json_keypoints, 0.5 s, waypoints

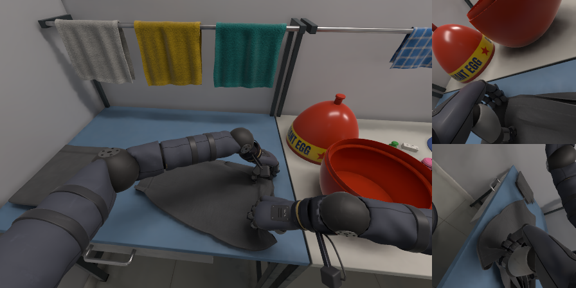R 357 -126 827, 28 -3 -96, 21 98 3, 2, tips 16 42 123, 20 60 126, 3 58 125, -13 54 122, -28 54 110. L 542 -167 797, -1 1 -100, -38 93 1, 52, tips 15 -13 124, 21 -80 125, 4 -80 125, -13 -81 122, -28 -83 109. Base. Head 0 42. Camera 133 0 1327, 74 0 -67, 0 -100 0
{"right": {"points": [323.4, -123.1, 942.5, 354.4, -136.7, 826.9, 358.9, -115.6, 827.6], "thumb": [15.7, 42.0, 122.8], "index": [20.3, 59.5, 125.8], "middle": [3.2, 57.7, 125.1], "ring": [-13.0, 53.5, 122.5], "little": [-28.1, 54.0, 109.6]}, "left": {"points": [542.3, -168.1, 916.5, 528.0, -133.1, 797.1, 555.0, -199.9, 796.0], "thumb": [14.9, -12.9, 124.1], "index": [20.8, -79.9, 125.1], "middle": [4.1, -79.9, 124.9], "ring": [-12.6, -81.1, 121.8], "little": [-27.8, -83.0, 109.4]}, "base": [0.0, 0.0, 0.000], "head": [0.000, 0.734]}

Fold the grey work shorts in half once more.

{"right": {"points": [324.1, -123.4, 942.3, 355.2, -136.2, 826.7, 359.3, -116.6, 827.4], "thumb": [19.9, 70.6, 107.7], "index": [19.5, 38.9, 117.4], "middle": [4.4, 49.2, 121.4], "ring": [-12.6, 52.7, 121.3], "little": [-28.0, 53.9, 109.6]}, "left": {"points": [540.7, -161.6, 912.6, 534.8, -148.5, 792.7, 544.9, -173.4, 792.5], "thumb": [17.8, -51.5, 114.0], "index": [20.8, -61.0, 122.1], "middle": [4.1, -69.8, 123.0], "ring": [-12.6, -73.9, 121.9], "little": [-27.8, -76.9, 109.4]}, "base": [-0.1, 0.0, 0.000]}
